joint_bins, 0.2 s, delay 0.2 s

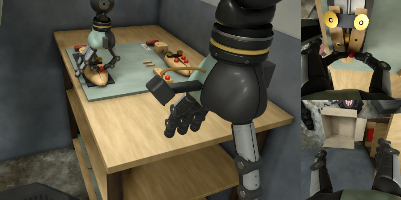R joints 6 120 -20 107 -68 25 15, 375 -569 219, 0 0 -100, 0 100 0, 126, tips 0 -75 145, 23 74 147, 0 74 147, -23 74 147. L joints 96 20 -112 119 -70 -2 6, 394 74 51, -5 1 -100, 100 -1 -5, 13, tips 0 17 129, 23 -78 145, 0 -13 130, -23 -87 141. Torso joints 745. Base. Camera 181 -767 467, 38 76 -53, 91 -41 6

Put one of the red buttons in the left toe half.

128 128 128 128 128 128 128 255 128 128 128 128 128 128 128 128 128 128 128 128 128 128 128 128 128 128 128 33 128 129 128 128 128 128 128 128 128 128 130 129 128 128 128 128
